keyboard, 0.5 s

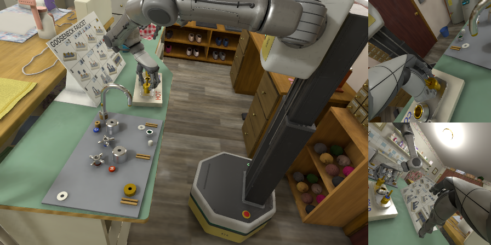R -132 448 1217, -40 79 -47, -52 -62 -59, 104, tips 9 -10 133, 25 112 135, 6 113 135, -11 113 131. L -99 559 875, 1 100 0, -88 1 47, 30, tips 15 -27 134, 25 -72 135, 7 -72 135, -11 -46 61. Base. Camera 1479, 8 66 75, 99 -12 0

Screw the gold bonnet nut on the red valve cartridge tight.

L> q2 z2 thumb -1 16 3 index 1 -8 2 middle 0 -6 2
